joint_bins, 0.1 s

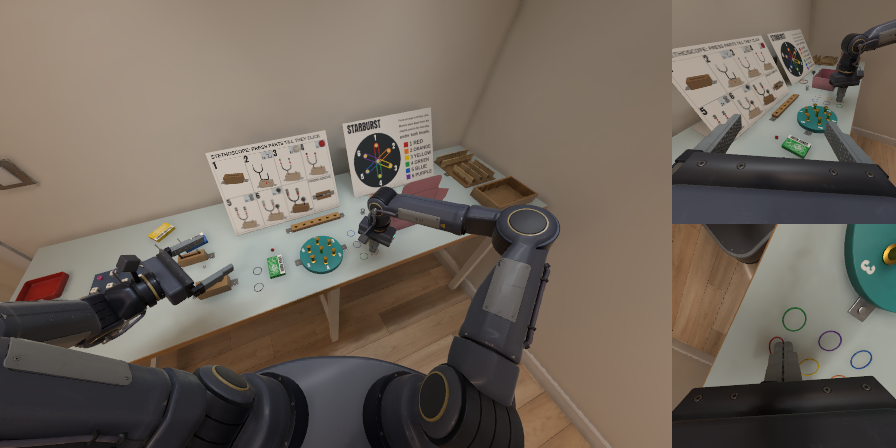R joints 24 62 54 90 110 -74 -96, 517 -134 13, 0 0 -100, 53 85 0, 0. L joints 58 3 2 131 73 71 24, 367 300 204, 77 -59 -24, -63 -77 -12, 110. Torso joints 512. Base. Camera 51 0 673, 66 0 -75, -1 -100 0

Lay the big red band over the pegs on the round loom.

128 126 130 127 130 126 127 7 128 128 128 128 128 128 128 255 128 128 128 128
